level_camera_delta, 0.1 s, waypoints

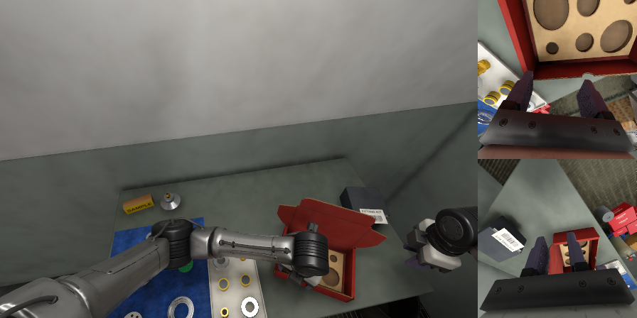R 438 584 185, 0 100 0, -34 0 -94, 30. L 159 673 170, 3 100 4, 82 0 -57, 71. Base. Camera 767, 0 76 65, 100 0 0

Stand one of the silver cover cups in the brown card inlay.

R500500500 L438512464503486498500 B500500500
